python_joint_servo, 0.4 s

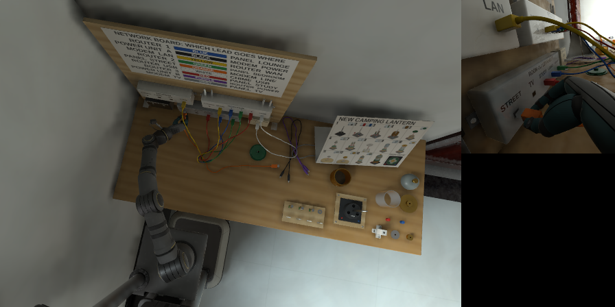R joints -32 69 -11 56 104 -56 2, 710 125 76, 86 -2 -51, 6 -99 14, 4, tips 13 28 105, 14 51 105, 6 38 52. Torso joints 505. Base. Camera 323 -166 1356, 19 2 -98, 18 -98 1
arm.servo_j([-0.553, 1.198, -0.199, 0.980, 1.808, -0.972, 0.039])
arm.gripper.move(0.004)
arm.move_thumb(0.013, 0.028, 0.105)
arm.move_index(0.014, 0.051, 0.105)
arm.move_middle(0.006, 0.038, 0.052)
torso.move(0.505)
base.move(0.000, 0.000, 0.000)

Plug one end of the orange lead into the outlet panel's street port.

arm.servo_j([-0.547, 1.210, -0.197, 0.958, 1.809, -0.970, 0.028])
arm.gripper.move(0.000)
arm.move_thumb(0.016, 0.049, 0.097)
arm.move_index(0.017, 0.031, 0.097)
